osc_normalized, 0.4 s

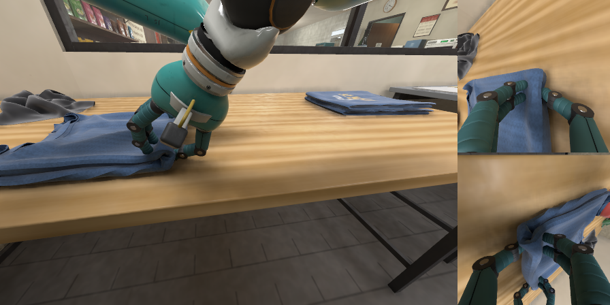R 415 108 828, 31 58 -75, -13 81 57, 24, tips 0 -20 146, 12 20 147, -12 21 146. L 615 135 826, 43 57 -70, 13 -81 -57, 20, tips 0 19 145, 12 -18 147, -12 -20 147. Base. Head 0 30. Camera 188 0 950, 87 0 -50, 0 -100 0

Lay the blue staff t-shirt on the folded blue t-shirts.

[0.005, -0.014, -0.022, -0.085, -0.015, 0.000, 0.84, 0.000, 0.034, 0.001, 0.000, -0.033, -0.003, 0.000, -0.035, 0.000, 0.006, -0.014, -0.021, -0.075, -0.020, 0.014, 1.00, 0.000, -0.042, -0.002, 0.000, 0.044, -0.004, 0.000, 0.037, -0.003, 0.000, 0.000, 0.000, 0.000, 0.000]
